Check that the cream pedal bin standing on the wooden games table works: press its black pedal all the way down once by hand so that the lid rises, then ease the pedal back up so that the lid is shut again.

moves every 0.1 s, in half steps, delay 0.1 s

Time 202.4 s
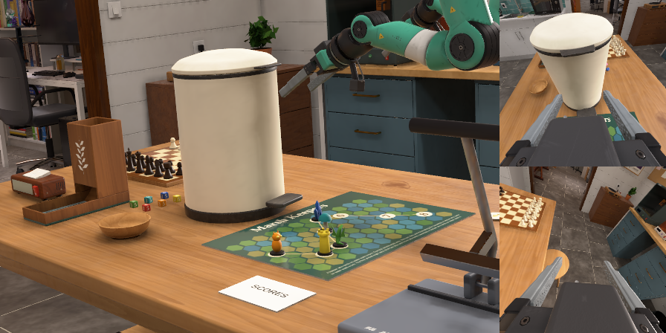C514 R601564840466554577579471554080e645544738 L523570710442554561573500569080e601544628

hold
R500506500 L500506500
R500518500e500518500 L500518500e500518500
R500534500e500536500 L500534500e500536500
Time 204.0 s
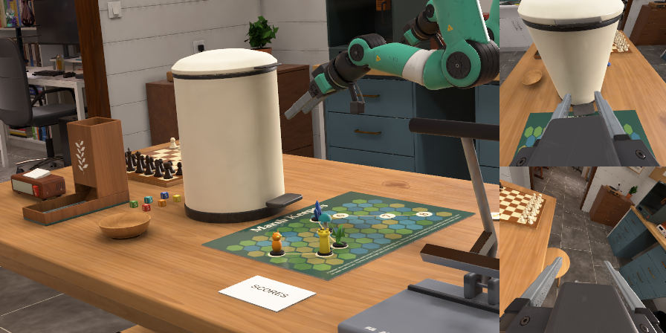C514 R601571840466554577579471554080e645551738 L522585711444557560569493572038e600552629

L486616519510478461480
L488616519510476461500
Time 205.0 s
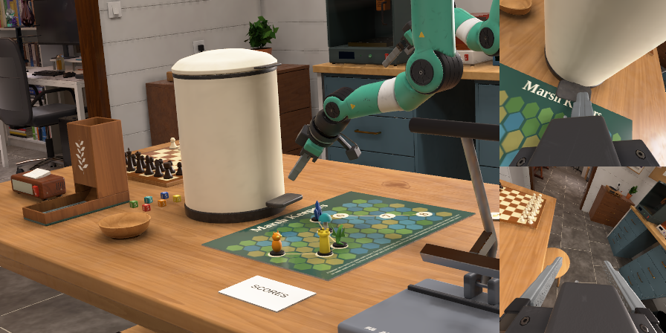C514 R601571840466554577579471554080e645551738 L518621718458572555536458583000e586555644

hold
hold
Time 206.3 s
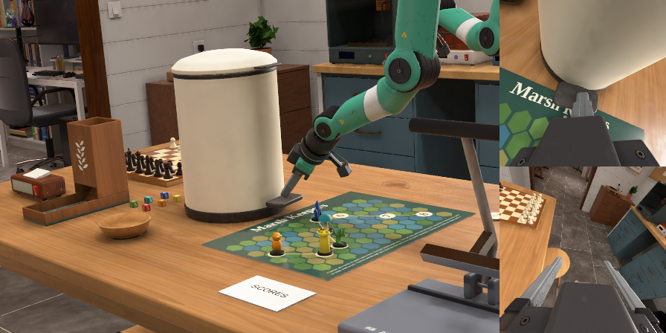C514 R601571840466554577579471554080e645551738 L513632722458572555535458583000e577555652

L500528498
L500534498
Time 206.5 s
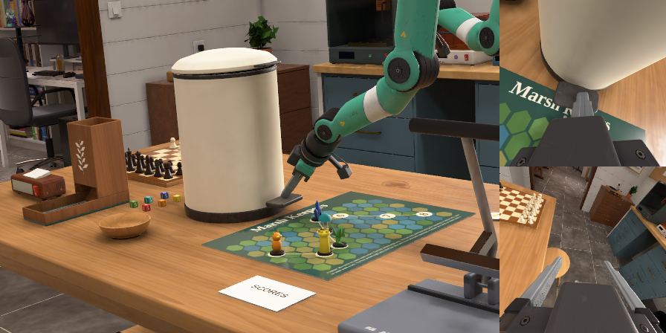C514 R601571840466554577579471554080e646551738 L513633722458572555536457583000e577555653

L500536498
L500534498
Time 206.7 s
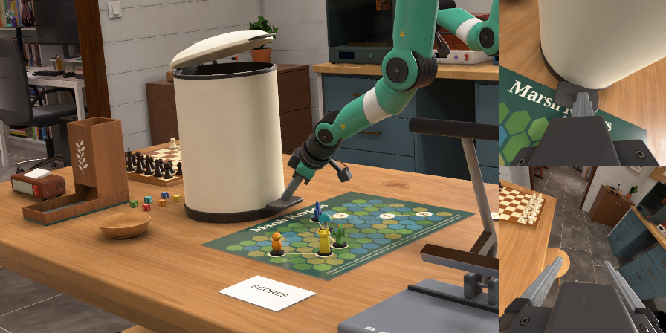C514 R601571840466554577579471554080e646551738 L513635722458572555536457583000e576555653

L500532498
L500530498
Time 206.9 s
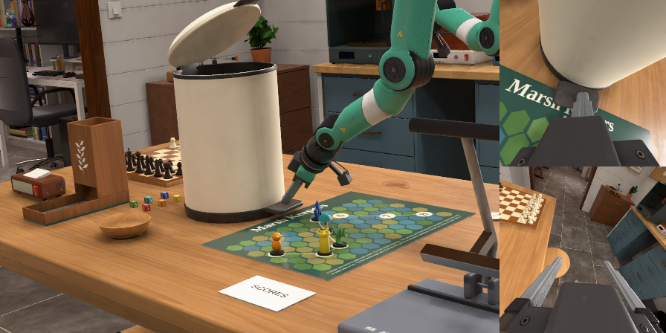C514 R601571840466554577579471554080e646551738 L513637722458572555536457583000e575555655

L500526498
L500522498
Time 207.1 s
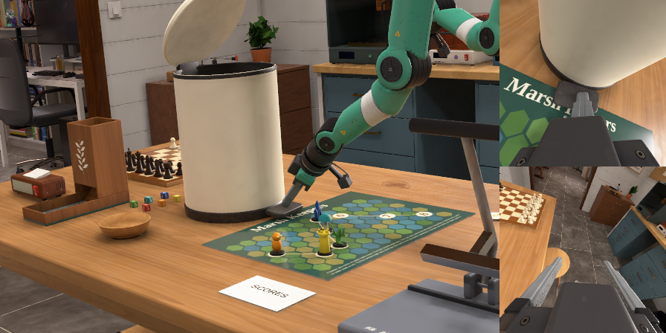C514 R601571840466554577579471554080e646551738 L513638722458572555536457583000e574554656

hold
L502512498
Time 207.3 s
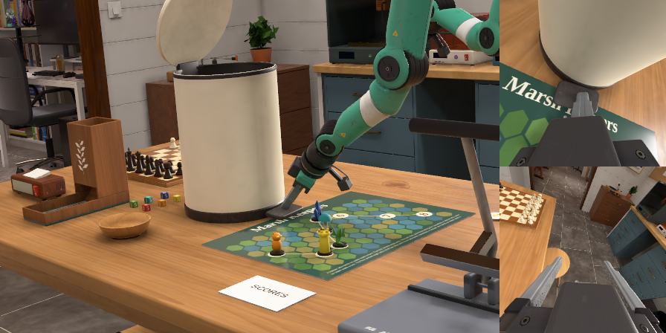C514 R601571840466554577579471554080e645551738 L513640722458572555536457583000e573554657

hold
hold
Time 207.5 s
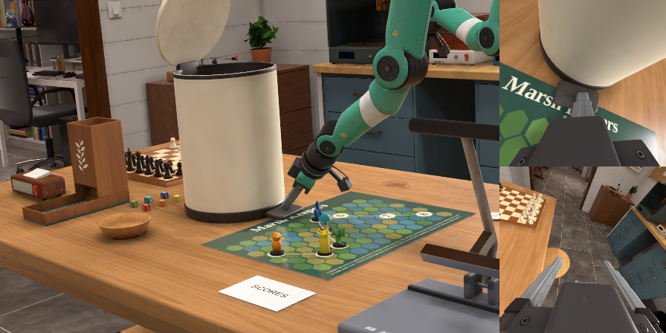C514 R601571840466554577579471554080e645551738 L513640722458572555535457583000e572554657

hold
L502504498
L502500498
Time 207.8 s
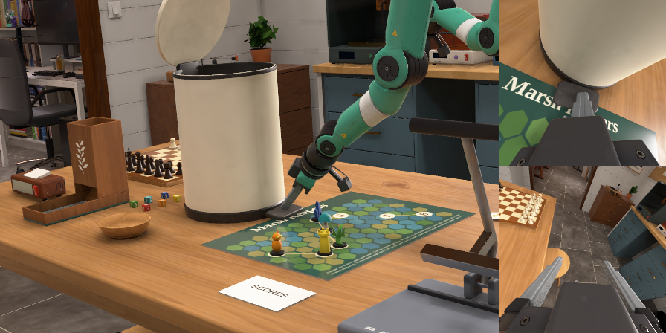C514 R601571840466554577579471554080e645551738 L513640722458572555536457583000e572554657

L502494498
L502488498
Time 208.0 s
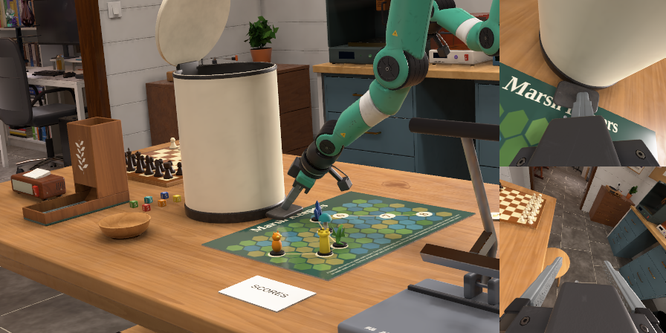C514 R601571840466554577579471554080e645551738 L513639722458572555535457583000e572554657

L502484498
L500482498
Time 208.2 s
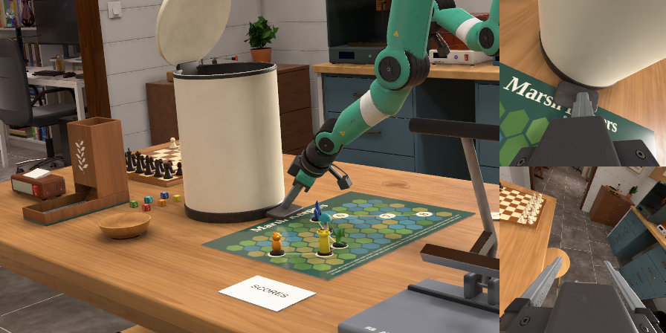C514 R601571840466554577579471554080e645551738 L513639722458573555535458583000e573554656

L500484500
L500484500
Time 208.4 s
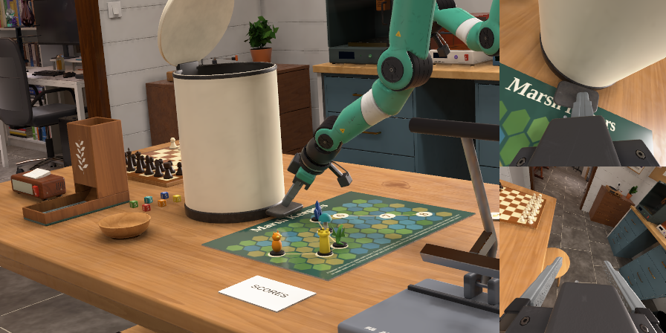C514 R601571840466554577579471554080e645551738 L514637722458573554535458584000e574554655

L500486500
L500486500
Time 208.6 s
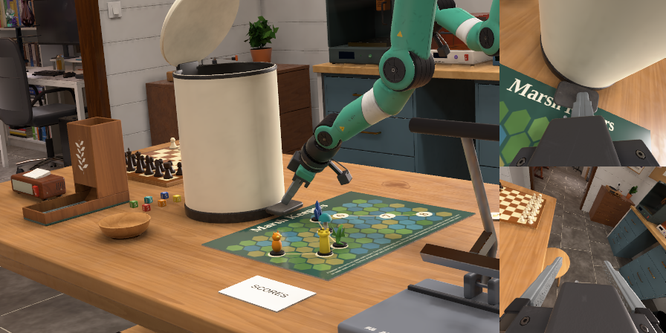C514 R601571840466554577579471554080e645551738 L513636722458573554535458584000e575555655

L500488500
L500488500
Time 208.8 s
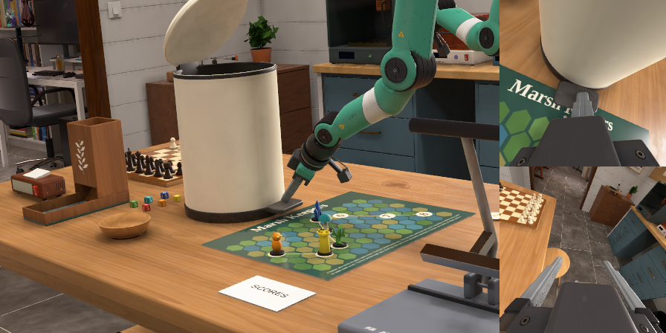C514 R601571840466554577579471554080e645551738 L514635722458573554535458584000e576555654

L500490500
L500490502
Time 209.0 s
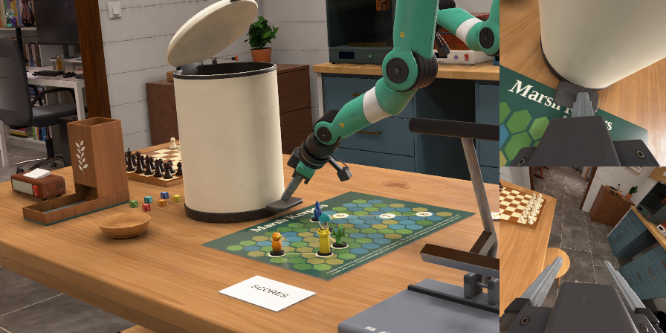C514 R601571840466554577579471554080e645551738 L514634722458573554535458584000e576555653

L500490502
L500486500
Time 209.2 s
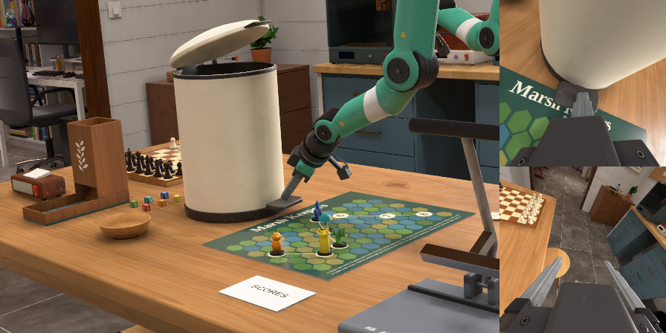C514 R601571840466554577579471554080e645551738 L514633722458573554535458584000e577555653

L502476498
L504464496500500500540
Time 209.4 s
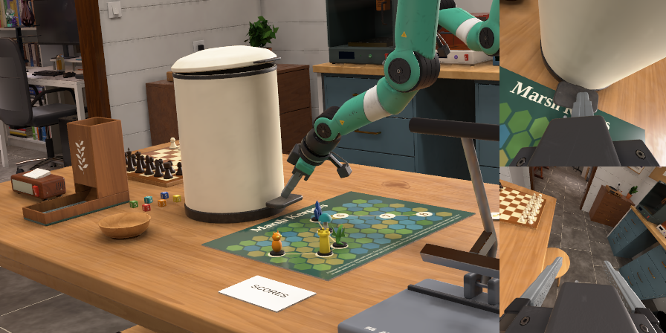C514 R601571840466554577579471554080e645551738 L514632722458573554535458584000e577555653

L513444487502500500540
L524426476500500500540
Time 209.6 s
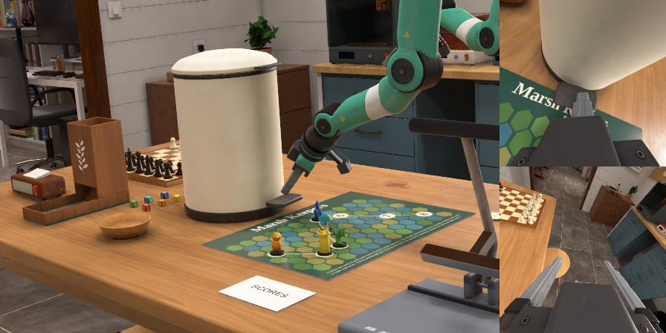C514 R601571840466554577579471555080e645551738 L514629722458573554535458584000e578555651

L540416458500500500540
L553414445500500500540
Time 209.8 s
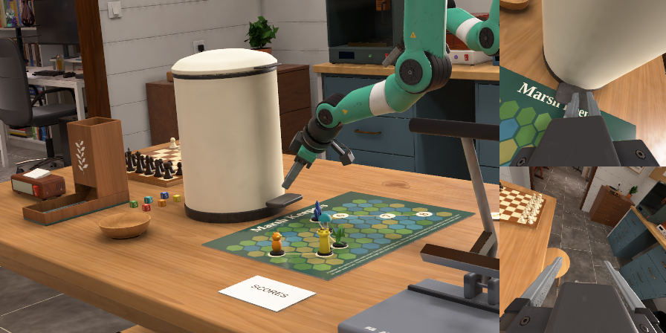C514 R601571840466554577579471555080e645551738 L516623720458573554535458583022e582555648

L564418434500500500540
L570424427502500500536
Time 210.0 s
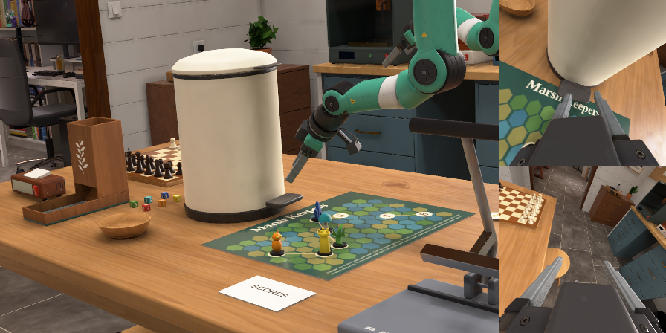C514 R601571840466554577579471555080e645551738 L520617715458573554535458584051e587555643

L566436432
L557450440
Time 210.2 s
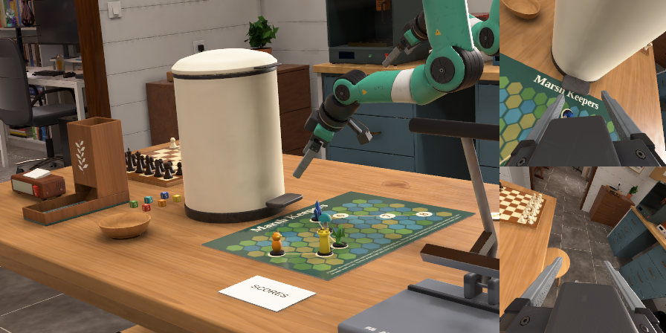C514 R601571840466554577579471555080e645551738 L525611709458573554535458584079e594554637

L538468460
hold
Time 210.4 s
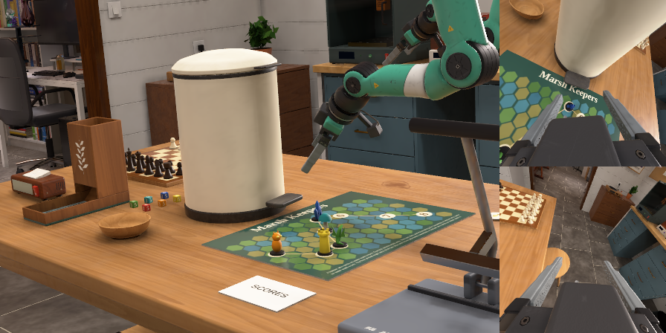C514 R601571840466554577579471555080e645551738 L530607705458573555535457583080e600552632

hold
hold
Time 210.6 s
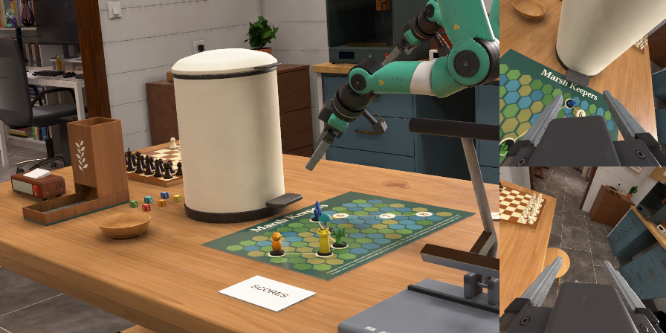C514 R601571840466554577579471555080e645551738 L531606703458572555535457583080e602551630

hold
hold
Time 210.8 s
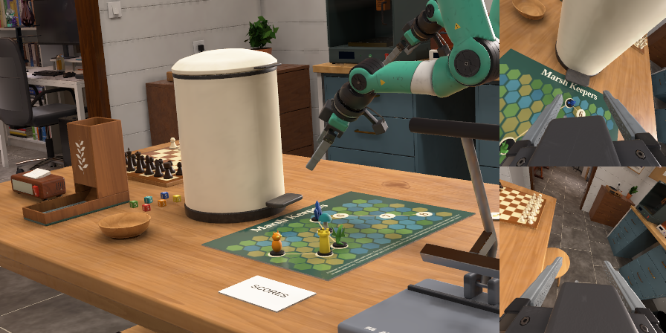C514 R601571840466554577579471554080e645551738 L531606703458572555535457583080e603551630

hold
hold
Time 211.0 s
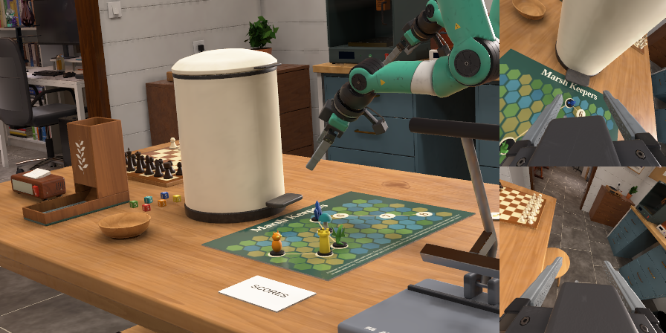C514 R601571840466554577579471554080e645551738 L531606703458572555535457583080e603551630

hold
hold
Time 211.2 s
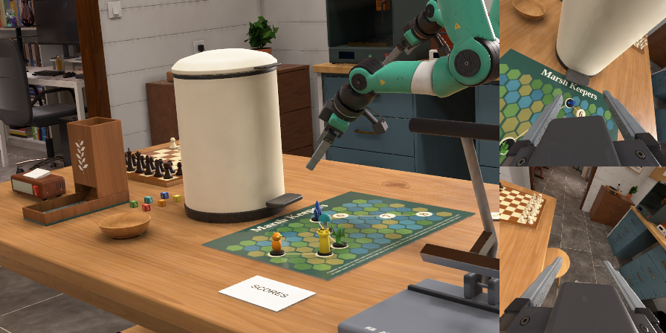C514 R601571840466554577579471554080e645551738 L531606703458572555535457583080e603551630

hold
hold
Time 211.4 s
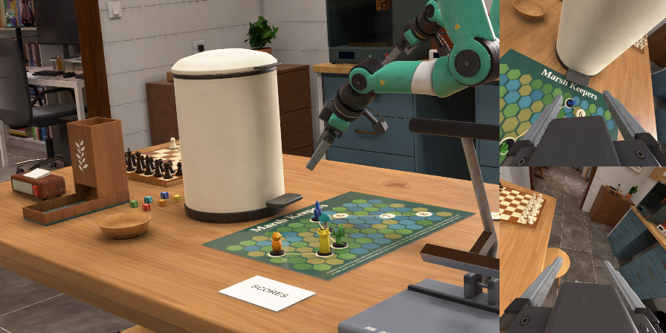C514 R601571840466554577579471554080e645551738 L531606703458572555535457583080e603551630

done
